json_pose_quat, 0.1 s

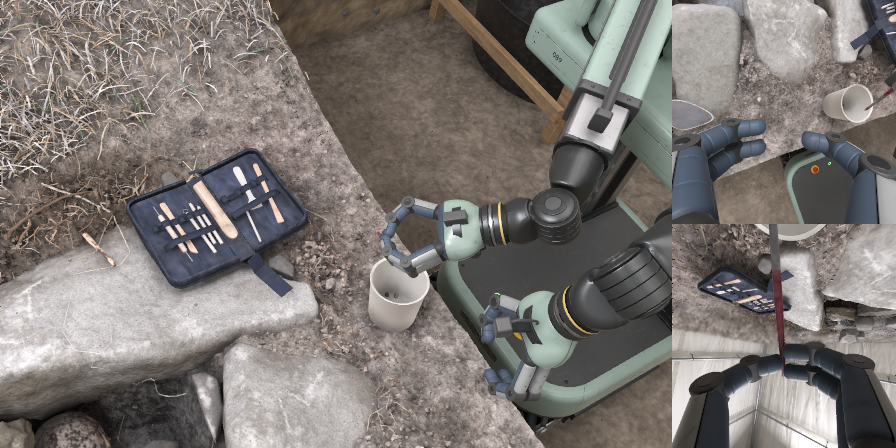R 613 -31 180, 74 -51 -43, 49 86 -16, 0, tips 0 -10 130, 12 7 131, -12 6 131. L 585 194 185, 30 -23 -93, -36 -92 11, 34, tips 0 26 129, 12 -25 131, -12 -25 131. Camera 989 386 986, -33 -48 -81, -88 48 8
{"right": {"position": [0.613, -0.031, 0.180], "rotation": [0.492, 0.176, 0.828, -0.203], "gripper": 0.000, "thumb": [0.000, -0.010, 0.130], "index": [0.012, 0.007, 0.131], "middle": [-0.012, 0.006, 0.131]}, "left": {"position": [0.585, 0.194, 0.185], "rotation": [0.089, 0.966, -0.172, 0.169], "gripper": 0.034, "thumb": [0.000, 0.026, 0.129], "index": [0.012, -0.025, 0.131], "middle": [-0.012, -0.025, 0.131]}}

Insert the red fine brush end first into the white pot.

{"right": {"position": [0.613, -0.030, 0.166], "thumb": [0.000, -0.005, 0.126], "index": [0.012, 0.004, 0.128], "middle": [-0.012, 0.003, 0.129]}, "left": {"middle": [-0.012, -0.026, 0.130]}}
